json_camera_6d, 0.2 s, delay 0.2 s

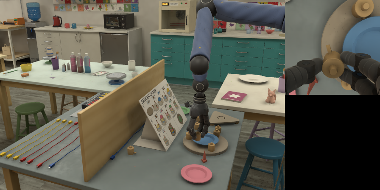R 279 199 1466, 1 94 34, 76 -23 61, 23, tips 0 -25 176, 15 21 177, -15 20 178. Base. Camera 786, -2 -94 -34
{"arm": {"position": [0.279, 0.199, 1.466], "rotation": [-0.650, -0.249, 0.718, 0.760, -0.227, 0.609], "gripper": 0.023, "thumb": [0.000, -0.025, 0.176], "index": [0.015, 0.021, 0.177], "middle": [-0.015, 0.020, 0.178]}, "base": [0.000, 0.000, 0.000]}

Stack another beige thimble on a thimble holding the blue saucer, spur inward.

{"arm": {"position": [0.354, 0.148, 1.522], "rotation": [-0.967, -0.063, 0.246, 0.253, -0.328, 0.910], "gripper": 0.008, "thumb": [0.000, -0.014, 0.172], "index": [0.015, 0.014, 0.175], "middle": [-0.015, 0.012, 0.176]}, "base": [0.000, 0.000, 0.000]}
